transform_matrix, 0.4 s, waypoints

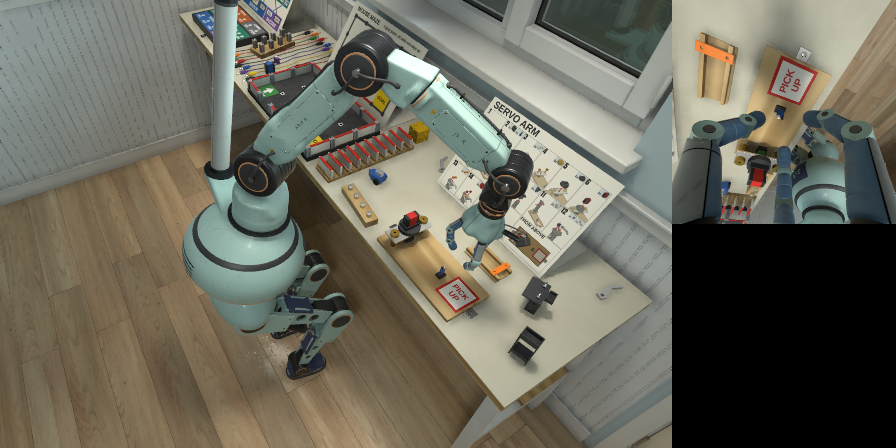R 322 -368 894, -9 5 -99, -100 1 9, 49, tips 0 -32 146, 28 17 146, -29 16 146. Base. Camera -244 -832 1734, 29 60 -75, 91 -42 2
matrix: -0.014 -0.996 -0.088 0.322 -0.999 0.009 0.052 -0.368 -0.051 0.089 -0.995 0.894; gripper: 0.049; thumb: 0.000 -0.032 0.146; index: 0.028 0.017 0.146; middle: -0.029 0.016 0.146
base: 0.000 0.000 0.000

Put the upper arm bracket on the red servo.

matrix: -0.085 -0.996 -0.023 0.342 -0.996 0.085 0.011 -0.513 -0.009 0.024 -1.000 0.893; gripper: 0.050; middle: -0.029 0.017 0.146
